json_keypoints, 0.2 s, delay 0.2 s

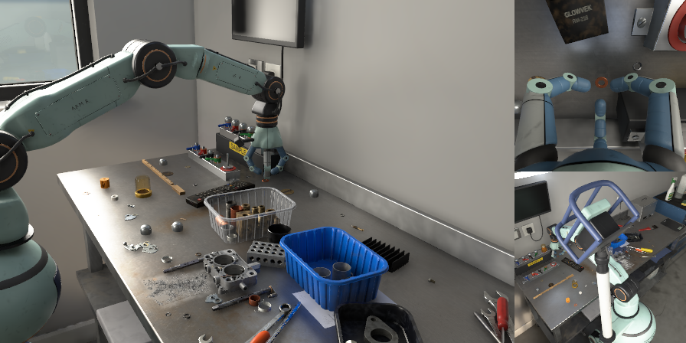R 645 50 16, 1 0 -100, 51 86 1, 32, tips 0 -24 132, 21 12 132, -21 12 133. Base. Camera -55 -1033 488, 49 80 -34, 85 -52 1
{"arm": {"points": [644.1, 50.2, 136.2, 632.1, 28.1, 16.0, 658.5, 72.8, 16.3], "thumb": [0.0, -23.8, 132.2], "index": [20.9, 12.0, 132.3], "middle": [-20.7, 12.0, 132.7]}, "base": [0.0, 0.0, 0.000]}

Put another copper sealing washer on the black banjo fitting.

{"arm": {"points": [641.4, 52.7, 117.2, 629.4, 30.6, -2.9, 655.8, 75.3, -2.6], "thumb": [0.0, -23.7, 132.2], "index": [21.0, 12.0, 132.2], "middle": [-21.2, 11.9, 132.6]}}
